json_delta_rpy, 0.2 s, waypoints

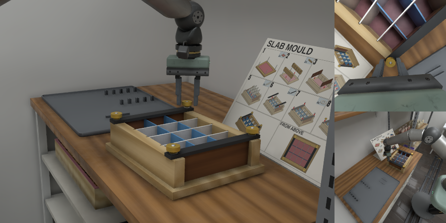R 700 49 108, 0 -1 -100, -82 57 -1, 34. Base. Camera 128 -878 400, 46 84 -29, 88 -48 2

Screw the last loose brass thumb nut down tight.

{"arm": {"position": {"x": 0.6, "y": -0.4, "z": -0.1}, "rotation": {"roll": 0.1, "pitch": 0.2, "yaw": 27.0}}, "base": {"forward": 0.0, "left": 0.1, "turn_left": 0.0}}
